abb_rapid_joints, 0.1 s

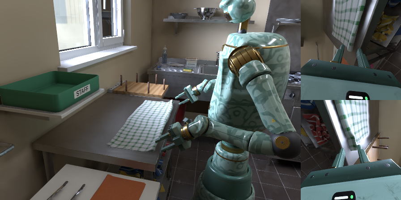R joints -32 47 -12 135 -4 -52 -16, 344 -300 907, 82 1 -58, 58 -1 82, 39. L joints -32 41 -9 134 0 -51 -26, 348 298 905, 82 -1 -57, -57 0 -82, 39. Torso joints 396. Base. Camera 204 1117 1413, 22 -91 -34, -97 -24 3
T_ROB_R: MoveAbsJ [-31.9,47.0,-11.6,134.8,-3.6,-52.4,-16.4], vmax, fine, tool0;
T_ROB_R: g_MoveTo 38.7;
T_ROB_L: MoveAbsJ [-31.9,41.4,-8.6,134.0,0.0,-50.5,-25.6], vmax, fine, tool0;
T_ROB_L: g_MoveTo 38.8;
Set_torso [396.1];
Set_base [0.0,0.0,0.0];

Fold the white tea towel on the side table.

T_ROB_R: MoveAbsJ [-34.6,46.8,-10.6,135.8,-5.5,-51.7,-15.8], vmax, fine, tool0;
T_ROB_L: MoveAbsJ [-34.5,41.1,-7.8,135.1,-1.7,-49.6,-25.2], vmax, fine, tool0;
